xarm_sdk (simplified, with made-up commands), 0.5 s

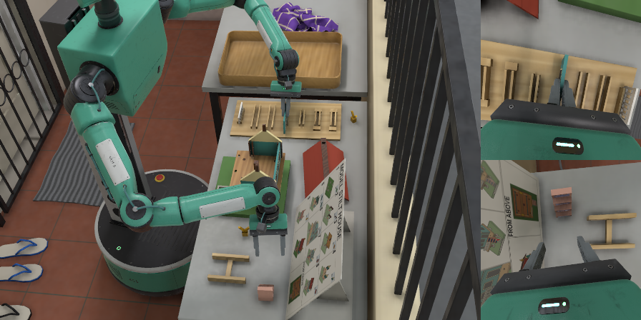R 693 -387 92, 12 -34 -93, -95 -32 0, 66. L 549 237 68, 6 -35 -93, -98 -20 1, 5. Base. Camera 1069 -1310 1595, -29 61 -74, 94 34 -8
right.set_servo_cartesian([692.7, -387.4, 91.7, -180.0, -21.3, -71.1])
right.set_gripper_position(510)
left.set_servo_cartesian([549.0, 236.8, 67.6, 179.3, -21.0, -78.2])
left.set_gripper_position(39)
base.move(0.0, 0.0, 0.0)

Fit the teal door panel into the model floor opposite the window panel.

right.set_servo_cartesian([692.9, -387.4, 91.6, -180.0, -21.3, -71.1])
left.set_servo_cartesian([534.1, 215.6, 111.5, 179.4, -21.1, -78.3])
left.set_gripper_position(0)
base.move(-0.1, 0.1, 0.0)
